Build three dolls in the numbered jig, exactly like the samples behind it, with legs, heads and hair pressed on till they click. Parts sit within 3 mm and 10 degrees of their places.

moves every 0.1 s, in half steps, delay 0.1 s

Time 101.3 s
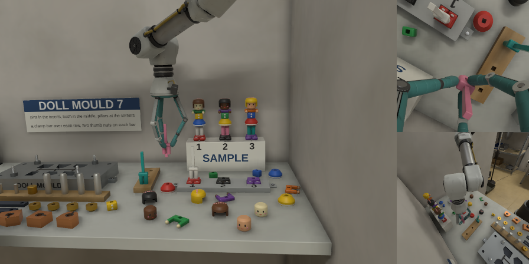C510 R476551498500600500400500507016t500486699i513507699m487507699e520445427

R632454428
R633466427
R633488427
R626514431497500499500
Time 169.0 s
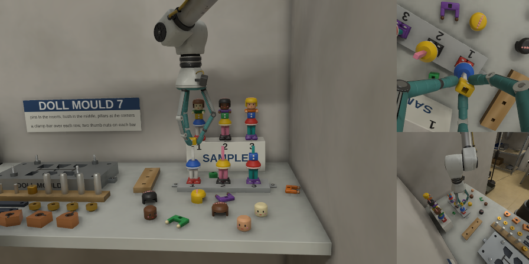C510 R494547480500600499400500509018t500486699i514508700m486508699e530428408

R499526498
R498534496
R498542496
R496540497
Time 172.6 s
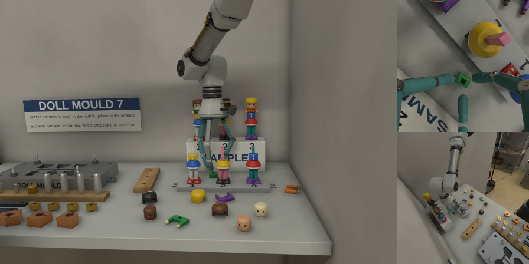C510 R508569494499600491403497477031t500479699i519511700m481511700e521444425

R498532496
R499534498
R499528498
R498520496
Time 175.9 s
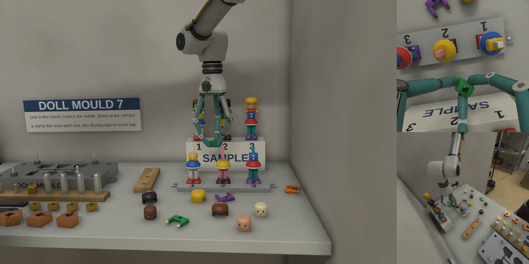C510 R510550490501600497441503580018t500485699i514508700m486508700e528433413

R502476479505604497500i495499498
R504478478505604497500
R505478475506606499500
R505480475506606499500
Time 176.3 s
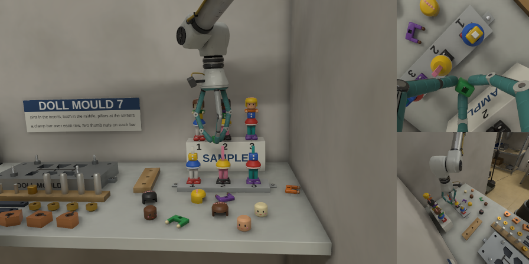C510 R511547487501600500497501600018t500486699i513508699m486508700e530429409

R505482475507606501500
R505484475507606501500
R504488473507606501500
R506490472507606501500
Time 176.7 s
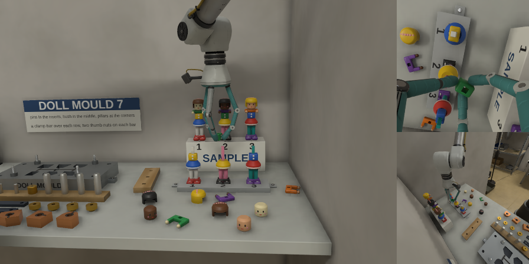C510 R512545484501600503549497587018t500486699i513508699m486508700e531426405

R506492472506604504500e507486474
R506494472509604504500e508490471
R504498473507604505500e503488476
R503504476509604504500e504492482
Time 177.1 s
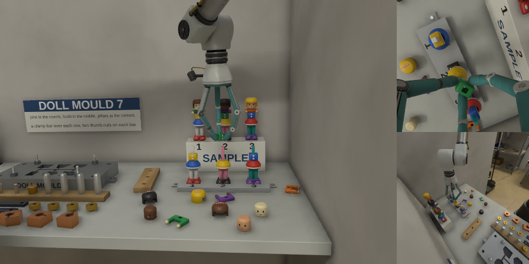C510 R513544480503600506593495536018t500486699i513508699m486508700e532422399

R502512479507598505500
R503510487506570504500
R500504491504538503500
hold
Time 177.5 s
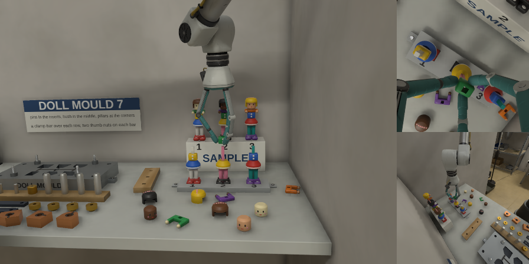C510 R514546478503600508600497492018t500486699i513508699m486508700e532421398

R496498497
hold
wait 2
R497502499495496498500
R496508502489494497500
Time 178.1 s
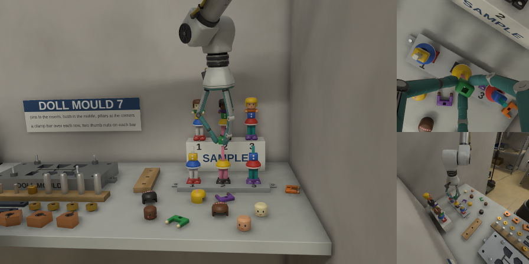C510 R514546478503600508600497491018t500486699i513508699m486508700e532421398

R495512503489494497500t500502500i496497499m506498498
R496514502
R497520499
R498528496
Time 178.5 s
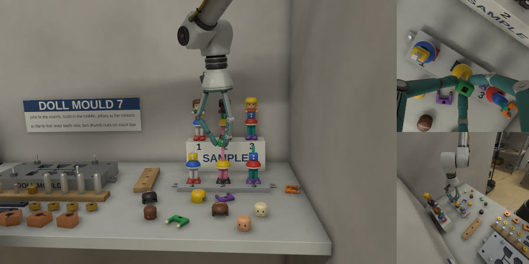C510 R514548478505600503600496494018t500485699i514508700m486508699e532424401

R498540496
R499546498
R499540498i494500498m505498498
R498528496t500501500i496500499m503498499
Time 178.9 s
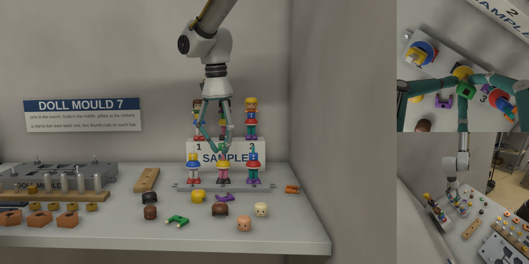C510 R514555478505600503600496494017t500486699i514507700m487507699e531427405

R498514496t500501500i499500500m501500500
R498504496t500499500i501500500m500501500
Rt500498500i502500500m499501500
Rt500497500i502501500m499501500
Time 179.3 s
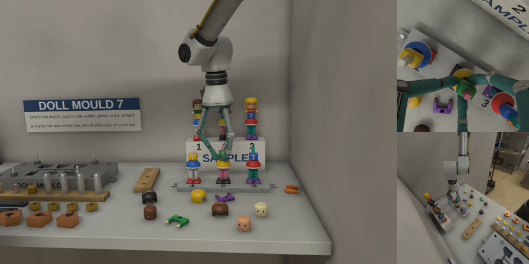C510 R514558478505600503600496494019t500486699i515507700m485508699e531428405

Rt500497500i502501500m498502500
Rt500494500i504503500m495503500
Rt500494500i504503500m495503500
Ri502503500m498502500
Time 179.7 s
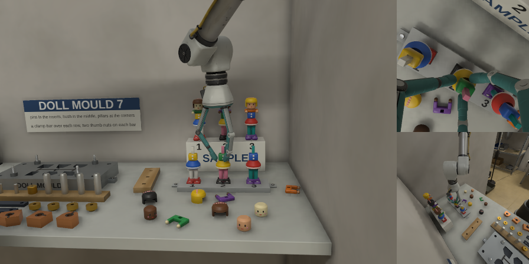C510 R514558478505600503600495494026t500482699i518508700m483510699e531428405

hold
hold
hold
R499474498t500498500i502501500m498501500
R498448496
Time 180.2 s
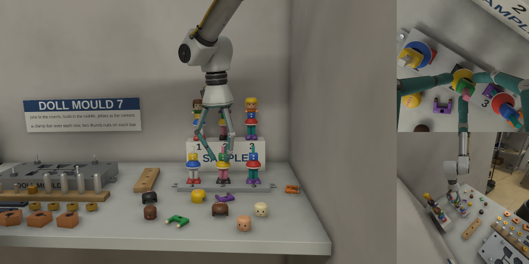C510 R514557478505600503600495494033t500477700i520512700m480512699e531427405

R495412491
R485398476
R469426440
R450472402
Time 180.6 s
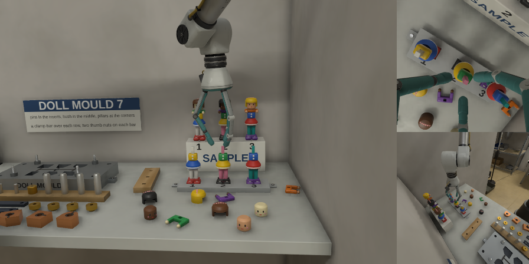C510 R513545476505600504600495494037t500475700i521512700m479513699e532423400

R438516375498494501500
R434538368498484501500
R434550368496460502500
R434556372495434503500
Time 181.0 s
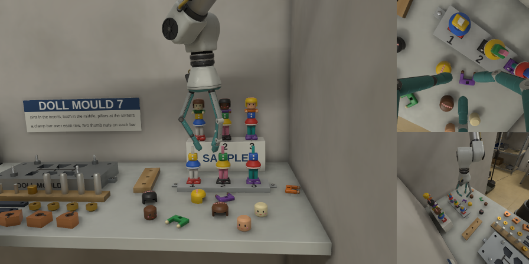C510 R502548454505600503600495503037t500475700i521512700m479513699e533414391

R438560379493416504500e500500500
R442564388493406504500e499514512
R448568399495404503500e500528518
R455570408495408503500
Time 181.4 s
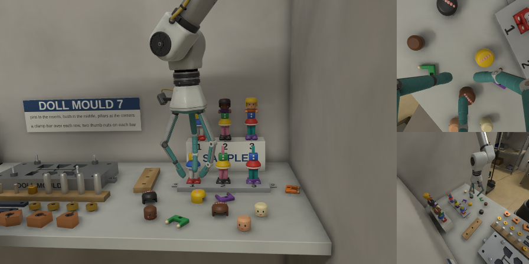C510 R493557437502600502589497545037t500475700i521512700m479513699e533415391

R465564432497424504500
R476556454497444504500
R485536476499466503500
hold
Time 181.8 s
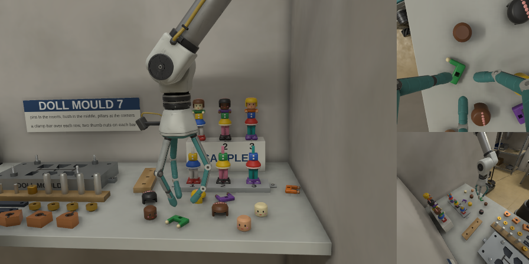C510 R488569425500600500561499580037t500475700i521512700m479513699e532422397

hold
hold
hold
R500512500498502501500
R500524500
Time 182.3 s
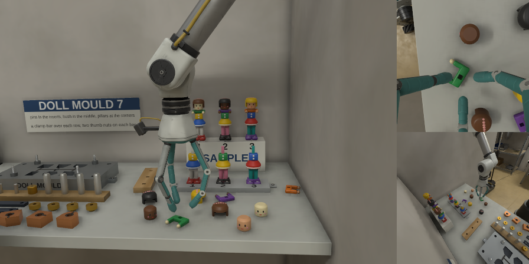C510 R487569425500600500559500581037t500475700i521512700m479513699e532422397

R500536500
R499538498
R499532498
R497524499
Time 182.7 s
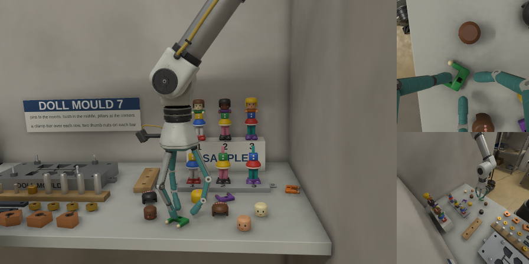C510 R488575425499600500559501580037t500475700i521512700m479513699e532427400

hold
hold
R499500498499500498500
Rt500505500i496497500m504498500
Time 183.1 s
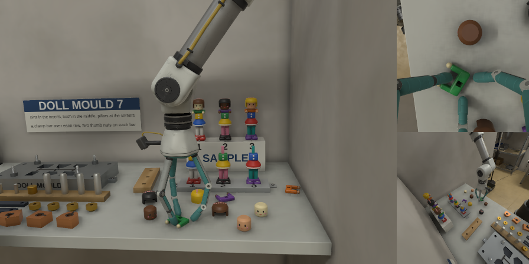C510 R488577425500600500560501580036t500475700i521512699m479512699e532428401

hold
Rt500505500m504498500
Rt500505500i496498500m504498500
Rt500505500i496498500m504498500
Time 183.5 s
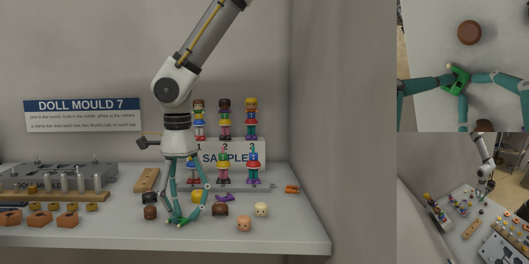C510 R488577425500600499559500580027t500481700i518510699m483510699e531429401

Rt500505500i496498500m504497500
Rt500500499i501500500m504497500
Rt500499500i501500500m504497500
Rm504497500
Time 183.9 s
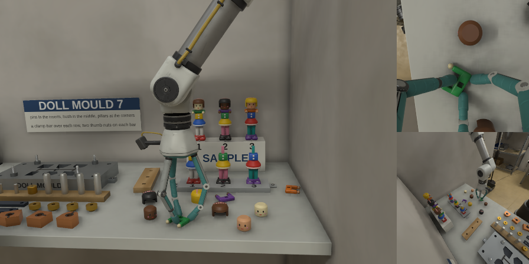C510 R488577425500600499559501580023t500483700i516510700m485509700e531429401

Rm504497500
Rt500502500i499500500m501498500
Rt500504499i496498499m503497499
hold
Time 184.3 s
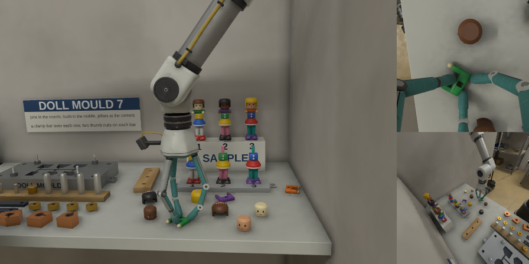C510 R488577425500600499559500580023t500482700i517510699m487508700e531429401

Rt500504499m503497499
Rm503497499
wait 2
R498476505500492500500
R499448516500482500500
R502416548500462500500
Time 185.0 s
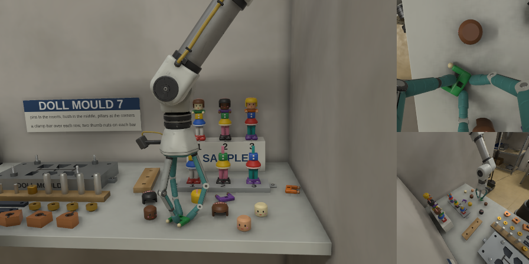C510 R488575426500600499556501583020t500483700i514509699m488508700e532427400

R505398580500446500500
R510396616500434500500t500504499i499498500m503496499
R511404636500434500500
R512418651500446500500
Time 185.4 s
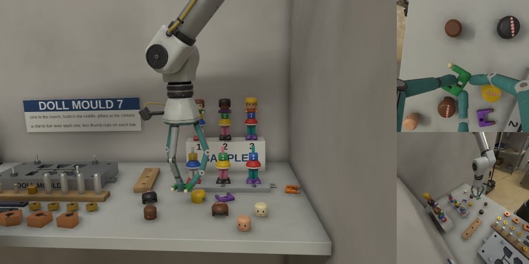C510 R490558443500600499526500596020t500483700i515509699m488508700e532419397

R513428657500464500500
R513440657
R512452649500492500500
R510468623
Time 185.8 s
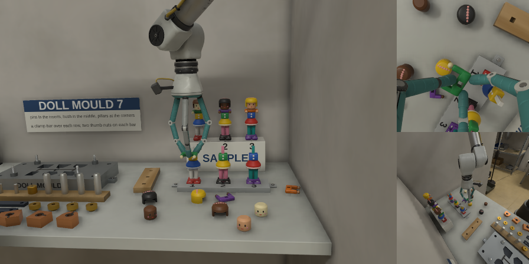C510 R493548469500600499511501599020t500483700i515509699m488508700e531424403

R506482591
R504492552
hold
R499496503
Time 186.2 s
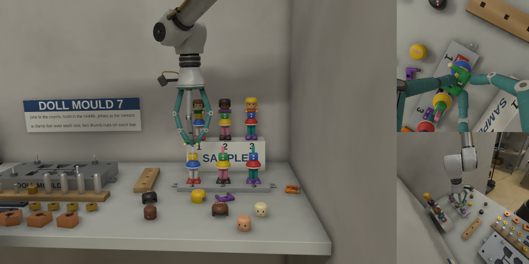C510 R494546482500600499510501599020t500483700i515509699m488508700e530429409

hold
hold
hold
R497504495500498500500i500498499m502496499
R498508492500496500500
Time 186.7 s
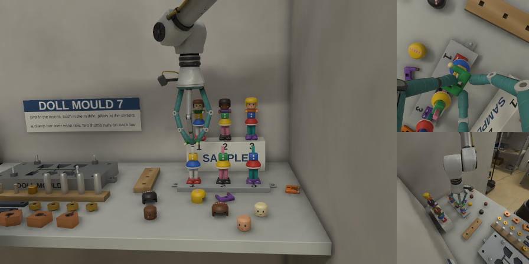C510 R494546482500600499510501599020t500483700i515509699m488508700e529429409

R498514492
R499514494500496500500
R498520496
R498524496
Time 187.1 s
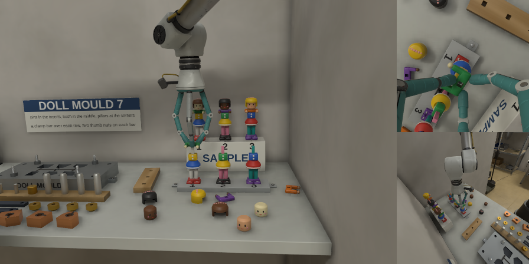C510 R494548481500600499508501600020t500483700i515509699m488508700e529430410

R496524497
R498520496t500503499m501497499
Rt500501500i500499500m501499500
R499504498t500499500i501500500m499500500
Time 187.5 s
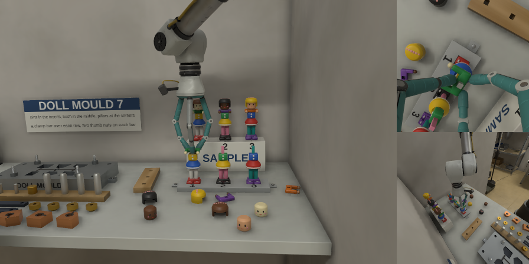C510 R494552481500600499508501600020t500482700i515509699m488508700e529432411

Rt500499500i501501500m499501500
Rt500498500i502501500m498501500
Rt500498500i503502500m497501500
Rt500495500i505503500m494503500
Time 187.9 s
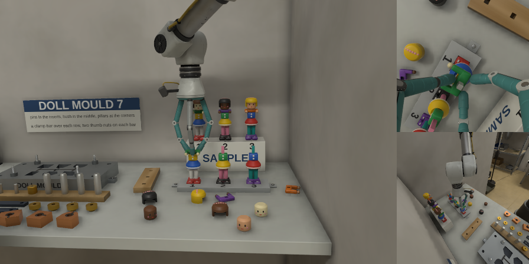C510 R494553481500600499508501600025t500480700i517510699m486509700e529432411

Rt500497500i503502501m494503500
Rm496502500
hold
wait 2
R500476496500504500500
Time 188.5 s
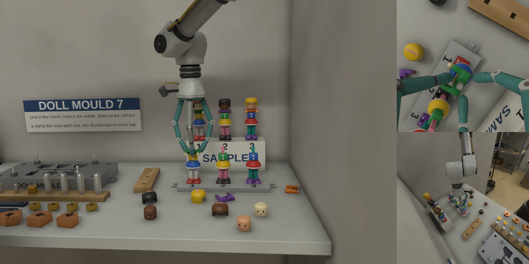C510 R494553481500600499508501600034t500477700i520512700m480512700e529432411

R503454489500510500500
R518436468502524499500
R535440441502536499500
R554480416500546500500e518442430
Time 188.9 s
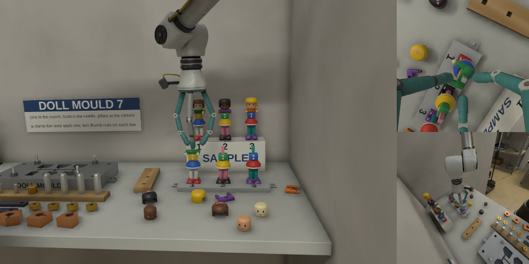C510 R496545477500600500519500598034t500477700i520512700m480512700e531425405

R564528402500550500500t500499500i501500500m499500500e512454440
R563570400500550500500
R561590404500550500500
R554594413500546500500
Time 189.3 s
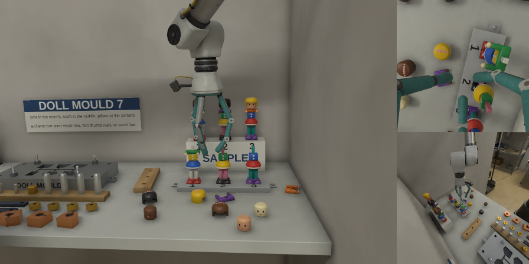C510 R506551463500600500543500590035t500476700i521512700m479512700e532420398

R548592423500540500500
R538576442500532500500
R524558459500524500500
R511532478
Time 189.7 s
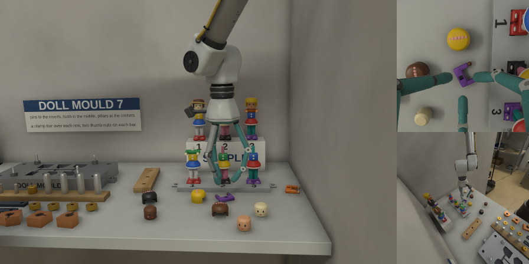C510 R514567451500600499563501577036t500476700i521512700m479512700e532421398

hold
R500502496502502499500
hold
hold
